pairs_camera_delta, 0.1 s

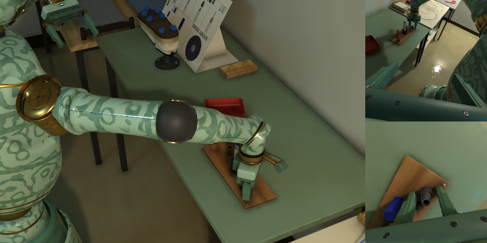R 183 190 1371, 2 78 62, -34 59 -73, 42. L -312 -251 1474, 54 82 -18, -75 38 -54, 110. Camera 1027, -3 -79 -62

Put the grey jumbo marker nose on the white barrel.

R: position x=+0 y=+1 z=+1 rotation rx=+0.1 ry=+0.1 rz=-0.1 | L: position x=+0 y=+0 z=+0
